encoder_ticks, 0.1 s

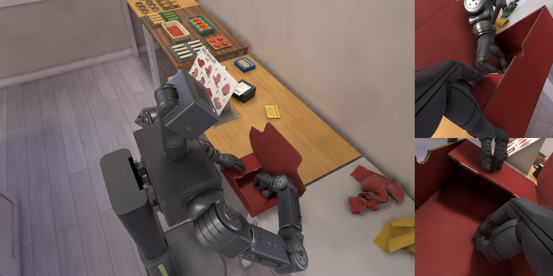R joints 42 29 -69 88 84 -56 -39, 414 1 834, -20 9 -97, 11 99 7, 0, tips 12 35 101, 19 41 105, 3 39 103, -10 39 100, -23 44 92. L joints -8 53 -45 137 -9 -40 43, 334 96 890, 30 -20 -93, -76 54 -36, 81, tips 12 6 103, 18 -89 104, 4 -90 105, -10 -90 102, -23 -88 86. Torso joints 792. Base. Camera -66 -405 1884, 30 57 -77, 89 -46 1
2523,2375,1264,3053,3007,1416,1602,0,12,35,101,19,41,105,3,39,103,-10,39,100,-23,44,92,1960,2646,1531,3606,1949,1593,2536,81,12,6,103,18,-89,104,4,-90,105,-10,-90,102,-23,-88,86,792,0,0,2048

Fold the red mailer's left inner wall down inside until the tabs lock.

2516,2372,1263,3036,3015,1414,1588,0,12,36,101,18,39,104,2,43,106,-11,43,102,-23,44,92,2104,2719,1450,3613,2170,1565,2426,80,13,10,104,18,-89,104,4,-88,106,-10,-90,102,-23,-88,86,791,0,0,2048
